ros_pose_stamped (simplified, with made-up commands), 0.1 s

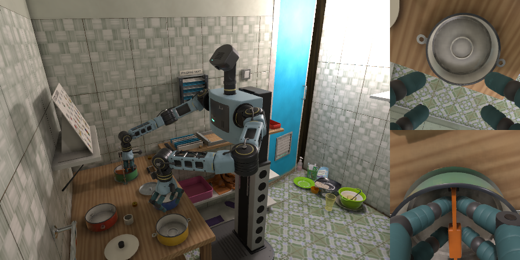R 577 -344 52, 1 0 -100, 26 97 0, 0, tips 19 -8 130, 19 6 131, -19 12 130, -19 -12 131. L 505 250 170, 0 0 -100, -93 -36 0, 51, tips 19 34 117, 19 -33 117, -19 -33 117, -19 34 117. Base. Camera 701 1034 817, -36 -86 -37, -91 41 -5
right_pose: {position: {x: 0.5773, y: -0.3439, z: 0.0521}, orientation: {x: 0.132, y: 0.991, z: 0.002, w: 0.004}}
right_gripper: {position: 0.0000}
right_thumb: {thumb_x: 0.0185, thumb_y: -0.0078, thumb_z: 0.1303}
right_index: {index_x: 0.0186, index_y: 0.0064, index_z: 0.1308}
right_middle: {middle_x: -0.0186, middle_y: 0.0120, middle_z: 0.1303}
right_ring: {ring_x: -0.0186, ring_y: -0.0124, ring_z: 0.1307}
left_pose: {position: {x: 0.5049, y: 0.2497, z: 0.1704}, orientation: {x: 0.826, y: -0.564, z: 0.002, w: 0.001}}
left_gripper: {position: 0.0512}
left_thumb: {thumb_x: 0.0186, thumb_y: 0.0340, thumb_z: 0.1171}
left_index: {index_x: 0.0186, index_y: -0.0334, index_z: 0.1165}
left_middle: {middle_x: -0.0186, middle_y: -0.0334, middle_z: 0.1169}
left_ring: {ring_x: -0.0186, ring_y: 0.0337, ring_z: 0.1170}
base: {forward: 0.0000, left: 0.0000, turn_left: 0.000}

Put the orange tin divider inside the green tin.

right_pose: {position: {x: 0.5767, y: -0.3444, z: 0.0472}, orientation: {x: 0.132, y: 0.991, z: 0.002, w: 0.005}}
right_thumb: {thumb_x: 0.0185, thumb_y: 0.0054, thumb_z: 0.1239}
right_index: {index_x: 0.0186, index_y: -0.0158, index_z: 0.1184}
right_middle: {middle_x: -0.0186, middle_y: -0.0093, middle_z: 0.1196}
right_ring: {ring_x: -0.0186, ring_y: 0.0095, ring_z: 0.1199}
left_pose: {position: {x: 0.5048, y: 0.2496, z: 0.1703}, orientation: {x: 0.826, y: -0.564, z: 0.001, w: 0.001}}
left_gripper: {position: 0.0518}
left_thumb: {thumb_x: 0.0186, thumb_y: 0.0343, thumb_z: 0.1169}
left_index: {index_x: 0.0186, index_y: -0.0339, index_z: 0.1166}
left_middle: {middle_x: -0.0186, middle_y: -0.0333, middle_z: 0.1173}
left_ring: {ring_x: -0.0186, ring_y: 0.0336, ring_z: 0.1170}
